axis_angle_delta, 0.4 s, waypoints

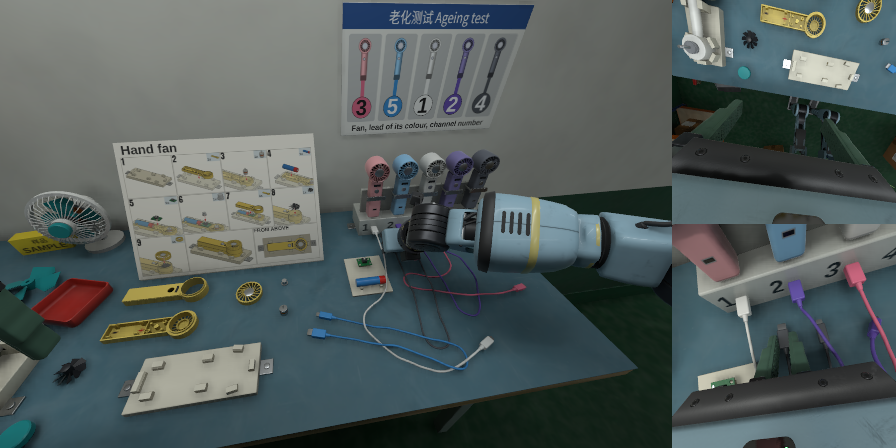R 670 -205 16, 62 0 -79, 0 -100 0, 15. L 356 300 235, 0 0 -100, 0 -100 0, 110. Base. Camera 222 -9 452, 79 -8 -61, -10 -99 0

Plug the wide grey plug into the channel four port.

right position: 0.1 -1.1 5.7; rotation: -0.15 0.03 0.99 0.2; gripper: 0.0
left position: 0.0 0.0 0.0
base: 0.0 0.0 0.0
